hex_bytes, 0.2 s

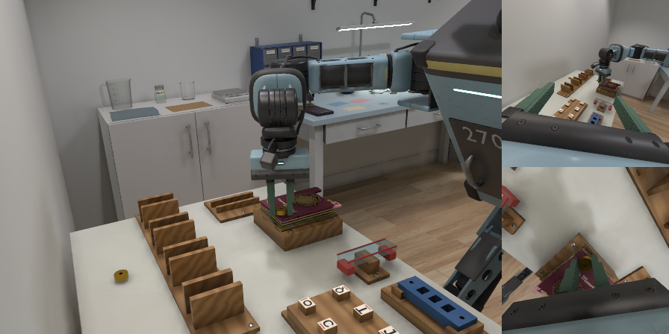R 41 377 766, 0 100 0, -100 0 5, 23. L 323 165 394, -79 13 59, 61 17 77, 110. Base. Camera 451, -2 35 94, 100 6 0

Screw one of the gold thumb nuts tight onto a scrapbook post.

7FE7F68007FF800D49FFF800800800800800800000800800800
